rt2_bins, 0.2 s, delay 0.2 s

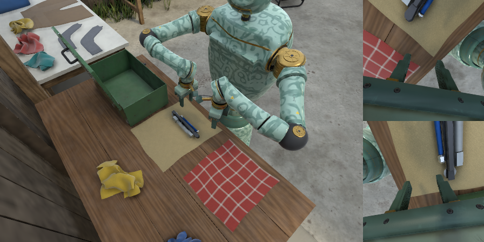R 382 -47 76, 1 0 -100, 100 1 1, 50. L 374 159 112, -1 1 -100, -90 -44 0, 50. Base. Camera 826 496 863, -36 -47 -81, -78 62 -2

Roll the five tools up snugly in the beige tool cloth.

0 123 124 121 128 128 128 138 125 117 112 127 128 101 138 128 128 128
